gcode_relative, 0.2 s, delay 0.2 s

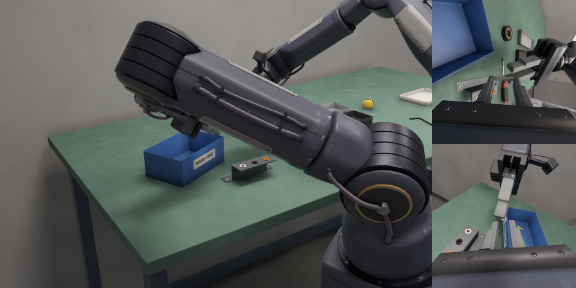R 564 21 139, -6 91 -42, 91 22 35, 19. L 552 55 138, 7 -84 -54, -14 -55 82, 34. Camera -208 749 510, 69 -62 -38, -68 -74 -3

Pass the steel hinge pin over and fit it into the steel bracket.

T1 G91 G1 X-0.5 Y0.6 Z0.1 A0.4 B0.1 C-0.3 S19.2
T2 G91 G1 X0.0 Y0.0 Z0.0 A0.0 B0.0 C0.0 S28.3
